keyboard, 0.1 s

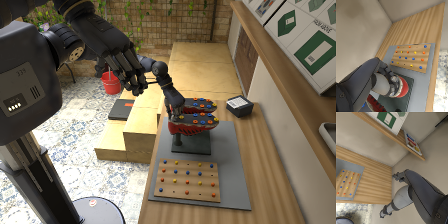R -105 231 415, 0 100 0, 89 0 -45, 96, tips 15 -12 123, 21 106 124, 4 106 125, -13 107 122, -28 104 102. L 23 626 775, 0 100 0, -66 0 75, 11, tips 15 -28 124, 15 -66 126, 6 -43 72, -10 -40 66, -22 -40 58. Base. Camera 843, 0 61 79, 100 0 0

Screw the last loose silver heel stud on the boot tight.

L> q11
